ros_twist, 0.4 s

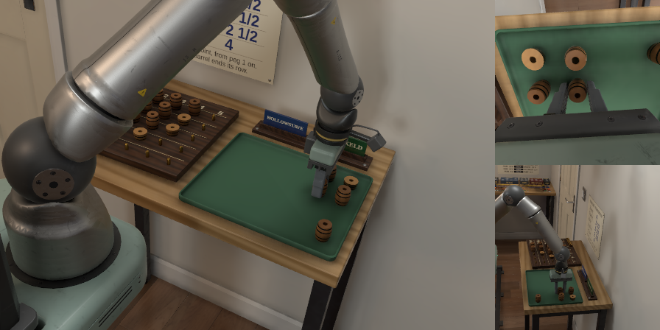R 475 -269 886, 0 0 -100, -100 -4 0, 31. Base. Camera -352 -443 1526, 75 31 -59, 44 -89 9

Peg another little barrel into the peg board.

twist: {linear: {x: -0.002, y: 0.001, z: 0.004}, angular: {x: 0.00, y: 0.01, z: -0.01}}
gripper: {position: 0.000}
cmd_vel: {linear: {x: 0.000, y: 0.000}, angular: {z: 0.000}}
